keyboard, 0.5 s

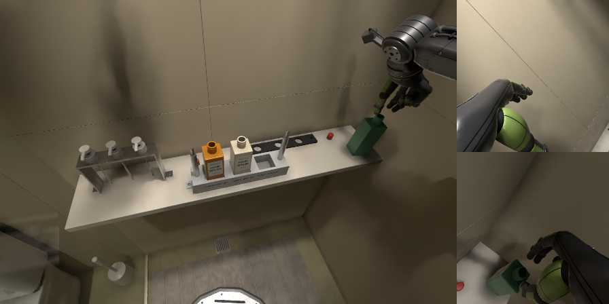R 442 349 469, 0 100 0, 95 0 31, 38, tips 14 20 124, 24 73 125, 7 74 125, -10 40 66, -21 39 60. L -109 -122 325, 5 97 24, -20 25 -95, 96, tips 15 12 123, 21 -106 124, 4 -106 125, -13 -107 122, -28 -104 102. Base. Head 2 49. Camera 531, 0 75 66, 100 0 0

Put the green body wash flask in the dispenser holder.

R> f27 s1 x7 thumb 1 6 0 index 0 -6 0 middle 0 -5 0
